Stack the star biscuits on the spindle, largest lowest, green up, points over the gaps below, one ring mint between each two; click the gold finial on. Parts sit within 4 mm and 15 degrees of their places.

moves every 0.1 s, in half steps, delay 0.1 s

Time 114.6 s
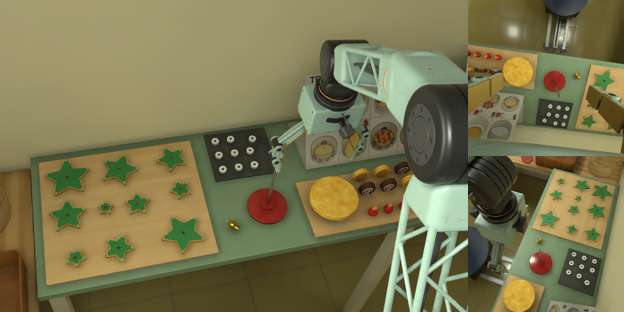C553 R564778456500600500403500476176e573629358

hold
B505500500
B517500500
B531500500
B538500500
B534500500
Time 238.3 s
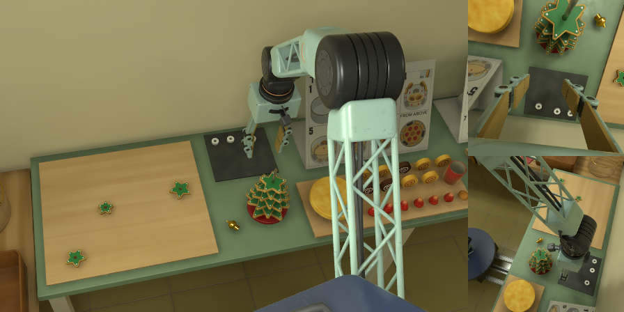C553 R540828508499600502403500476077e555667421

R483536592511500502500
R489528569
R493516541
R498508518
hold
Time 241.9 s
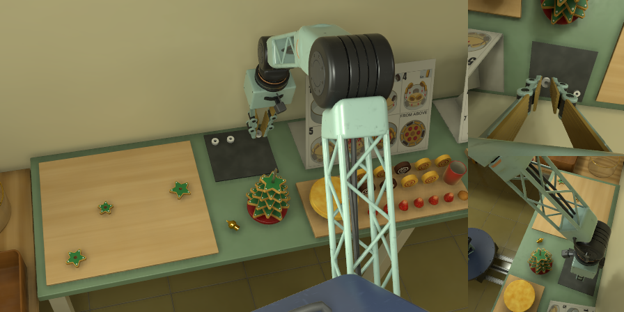C553 R538822516498600509403500476021e556663418

R511414431
R512420427
R513428421
R514442409
R515456400
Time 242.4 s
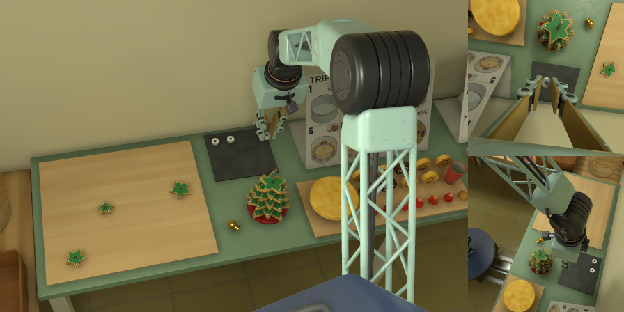C553 R541802496498600509403500476021e559644397

R517474397
R518488395
R514500409
R510502433
R505502463
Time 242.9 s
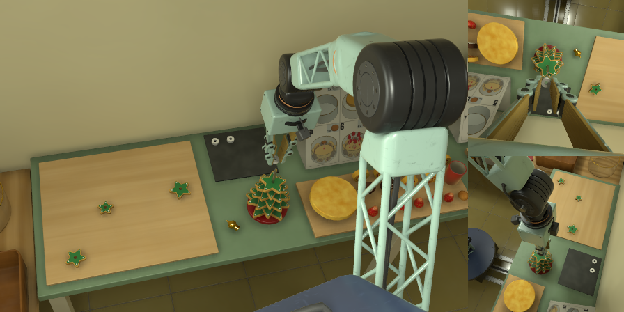C553 R545799473498600509403500476021e562633380

R503502485
R500502496
hold
hold
R500508500
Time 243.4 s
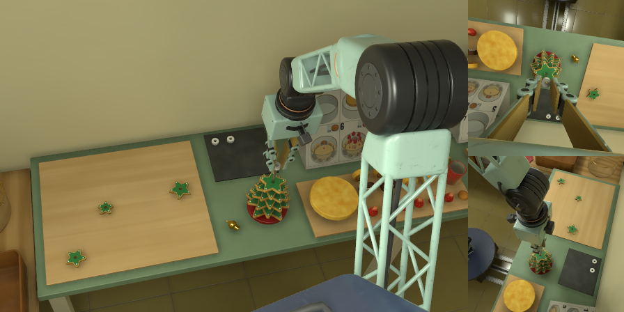C553 R545799471498600507403500476021e562633381

R500518500
R500534500
R500546500
R500562500
R500568500
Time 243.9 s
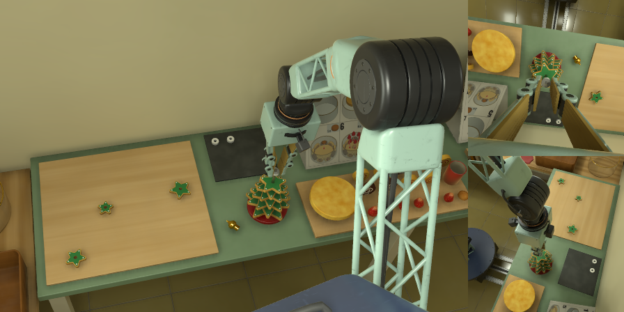C553 R545809471498600506403500476021e561637387

R500558500
R500538500
hold
R500504500
hold
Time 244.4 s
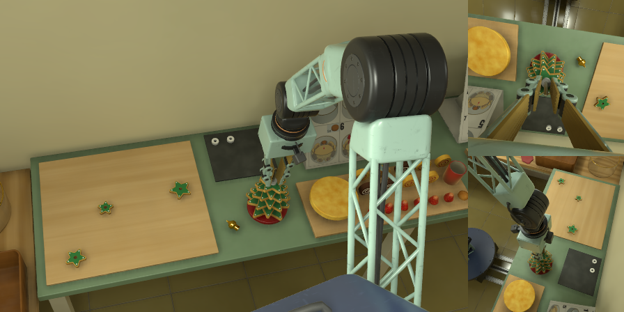C553 R545817471498600507403500476021e560641392

hold
R500502500500500500540
R500502500500500500540
R500502500500500500540
R500502500500500500540
R499500502502500501540
R499500502500500500529
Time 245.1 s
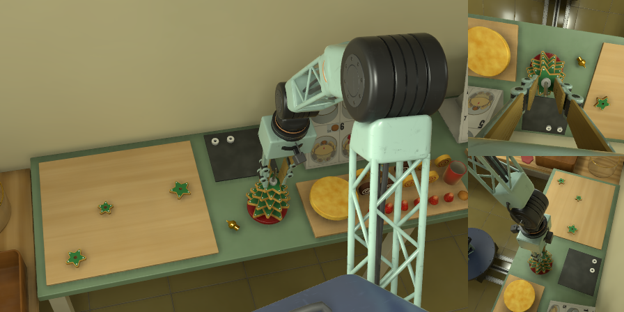C553 R545817470498600507403500476052e560641392

R500500500500500500500
hold
hold
R499498502
R499488502
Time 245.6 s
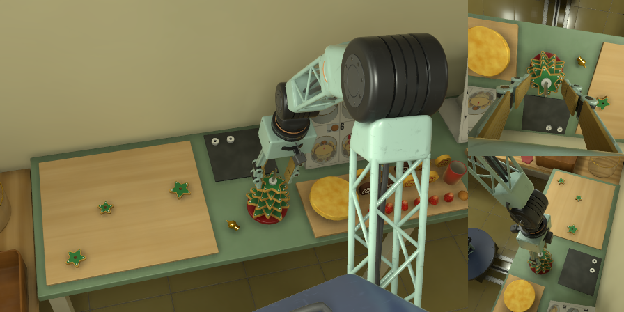C553 R545817470498600507403500476074e560641392

R499472502
R495464511
R487470532
R463490543
R432514539
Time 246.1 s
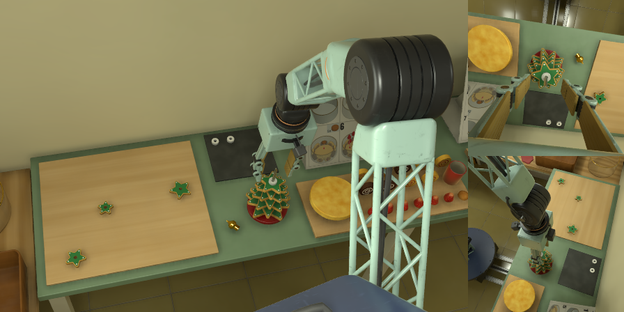C553 R543811475498600507403500476074e559640391

R407532526498500499500
R398542515498500499500
R397546505498502499500
R395548501497502501500
R395548501
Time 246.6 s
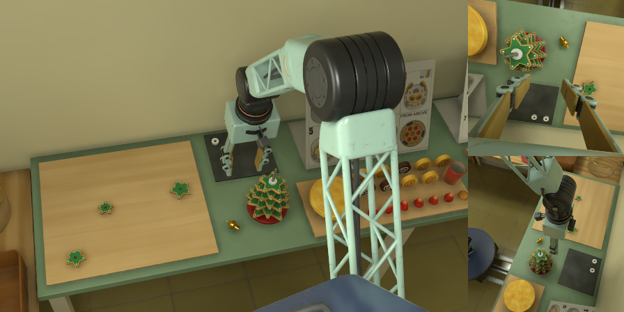C553 R519820480500600504403501477074e543650400

R395546501496500502500
R397546500
R399546501498500503500
R412540500498502503500
R435528501
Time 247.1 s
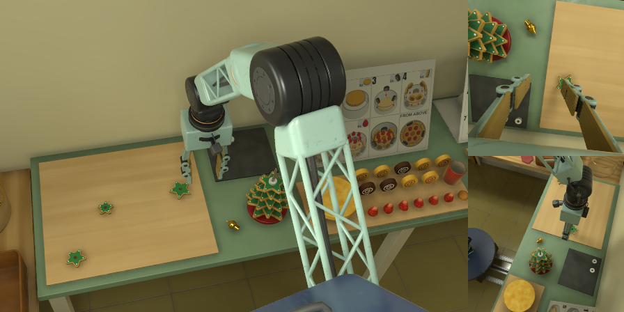C553 R493831480501600500403501477074e525662407

R463516502
R487506499
R497502501
hold
hold
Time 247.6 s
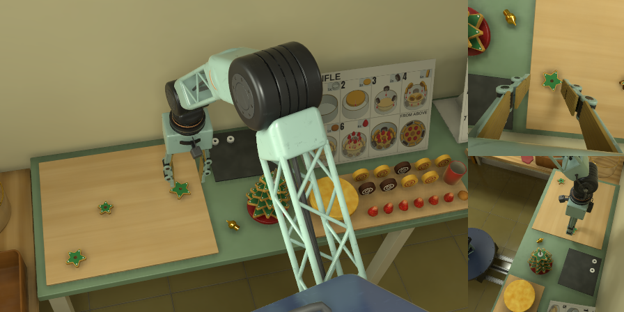C553 R486835480500600500403500478074e523664408

R491508499
R482518502
R476532504
R478538505
R483544504500498500500
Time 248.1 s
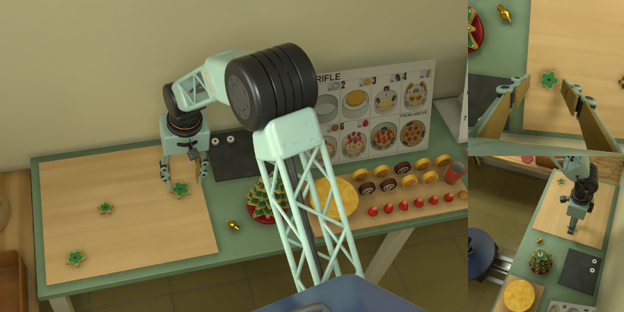C553 R482839481500600500402500478074e519668410

R489542502
R496536500
R498526499
R500514500
hold
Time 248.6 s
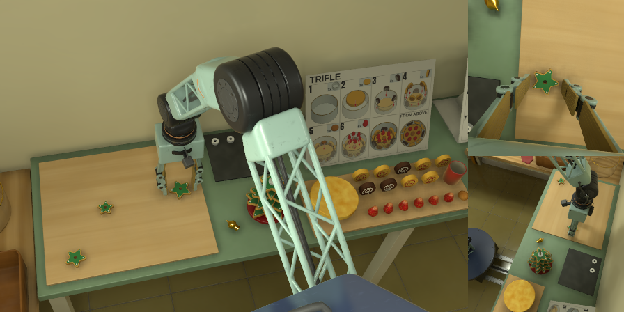C553 R480848481500600500403500477074e517673414

R500500500
hold
R500500500500500500484
hold
hold
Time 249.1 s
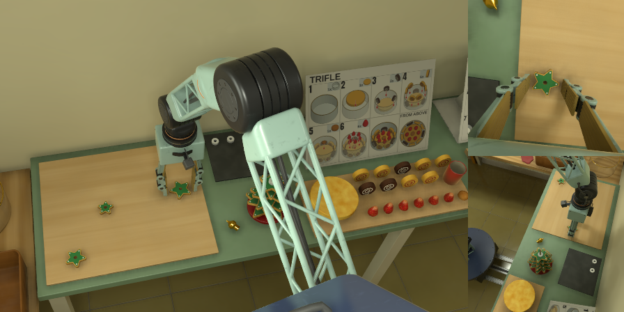C553 R480848481500600500403500477066e517673414

hold
R500500500500500500495
hold
R500496500
R501482498
R506464499
R524438496
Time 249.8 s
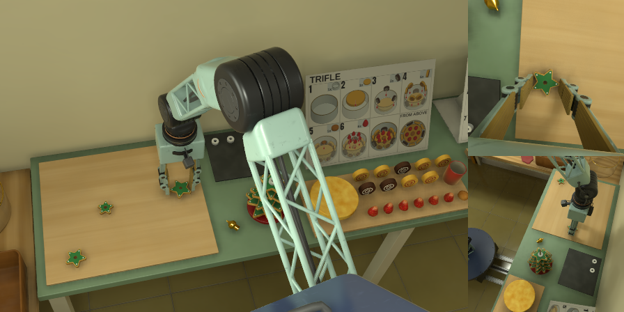C553 R481845481500600500403500477060e518671412

R545420493
R561410490
R569410490
R570412488
R573414487
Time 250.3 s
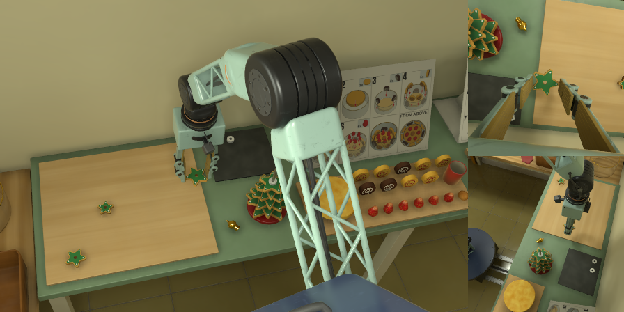C553 R496823479499600501403499477060e531655401

R571414489
R574418489
R581424488
R590436487
R600454486
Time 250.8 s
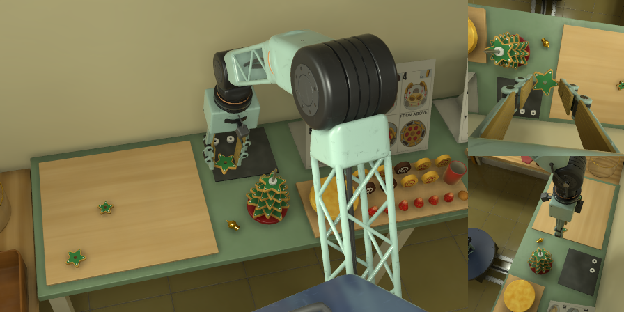C553 R516803475499600501403499477060e546641389

R606470483
R608486484
R604498484
R582502487
R558504492
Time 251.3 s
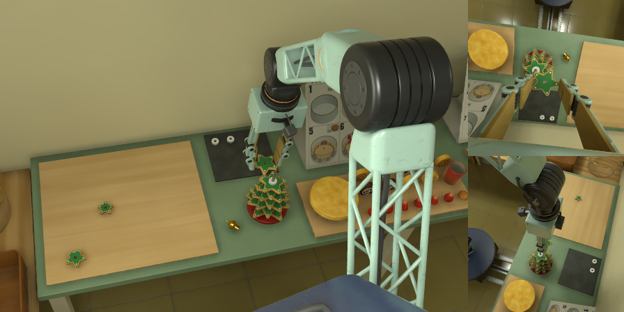C553 R541799471498600501403498477060e560636384

R528502497
R510502499
R500500500499498497500
hold
hold
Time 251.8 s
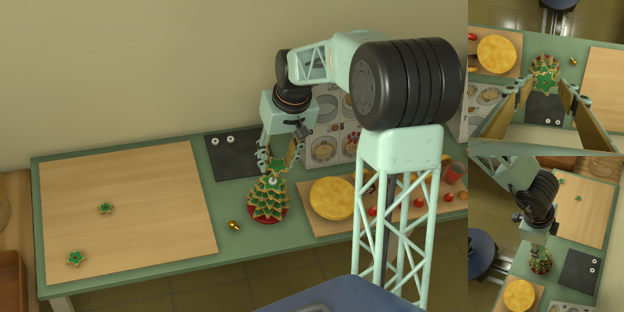C553 R545799471500600500403500476060e561636384

R500508500
R501518503
R501530503
R499538502
R500554500
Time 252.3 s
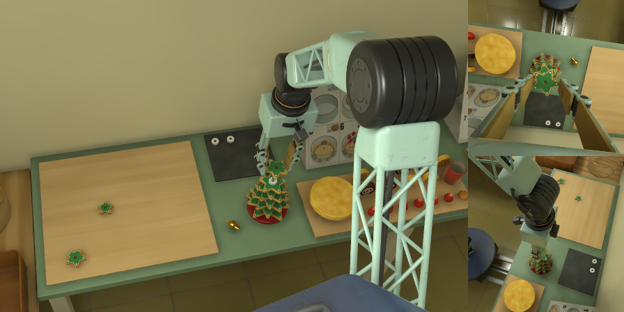C553 R545803471500600500403500476060e561637386

R500564500
R499554502
R500532500
R501512498
hold
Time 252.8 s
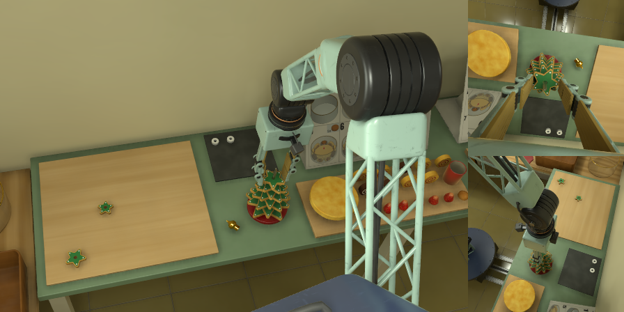C553 R545815471500600500403500476060e559642394

hold
hold
R500500500500500500510
hold
hold
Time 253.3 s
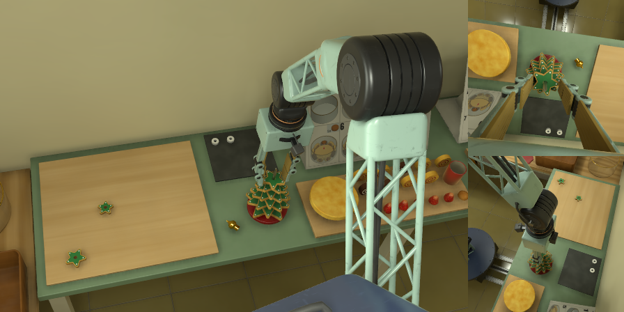C553 R545815471500600500403500476070e559642394

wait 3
R500496500
R499484502
R498474503
R491478518
R484494535
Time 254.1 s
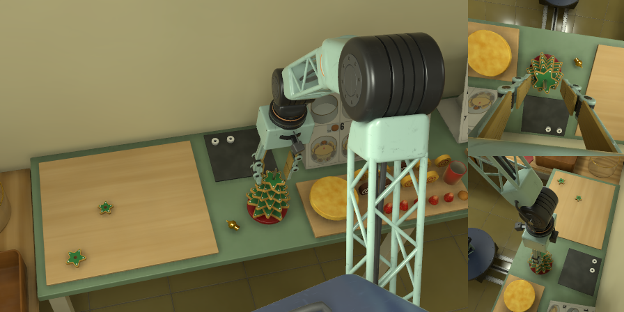C553 R544812472500600500403500476070e559641392

R474518559500500500500
R466534578502500501500
R460544588506500502500
R460544588509500501500
R461542586511500502500
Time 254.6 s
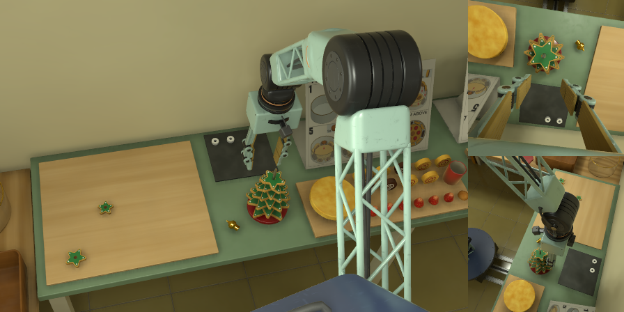C553 R536818489500600501403500476070e554653407

R458544590512500503500
R458544590514500504500
R458542590514500504500
R462542588512500503500
R464540581512500503500
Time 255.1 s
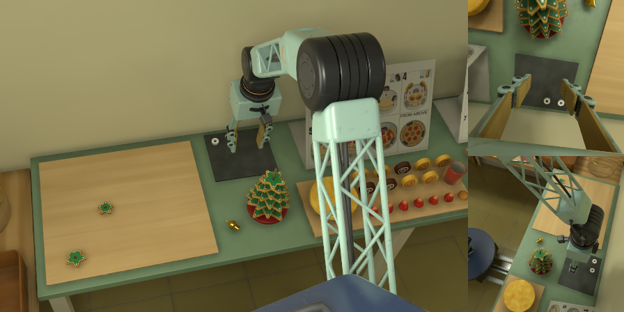C553 R526829512498600507403500476070e548668421

R470532561
R480518542
R490508522
hold
hold
